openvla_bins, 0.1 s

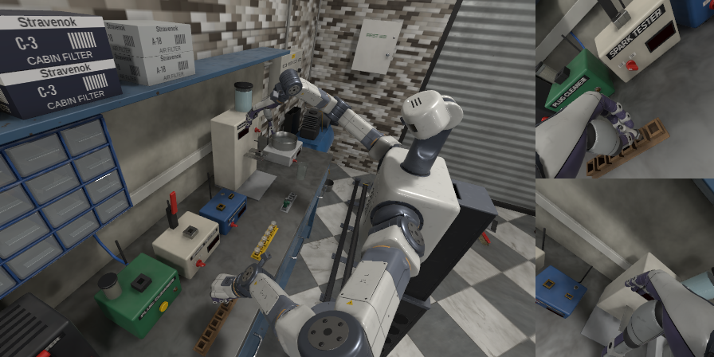R -31 -209 1006, -7 82 57, -91 -29 30, 96, tips 15 -12 123, 21 106 124, 4 106 125, -13 107 122, -28 104 102. L -135 388 795, -10 81 58, 90 32 -28, 2, tips 15 -40 124, 24 -58 125, 6 -55 125, -10 -40 60, -21 -40 54. Camera 848, 7 -82 -57

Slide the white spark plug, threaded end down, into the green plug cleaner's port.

128 128 128 128 128 128 255 128 128 128 128 128 128 128 128 128 128 128 128 128 128 128 128 122 124 128 128 128 0 128 128 128 128 128 128 128 128 128 128 128 128 128 128 128
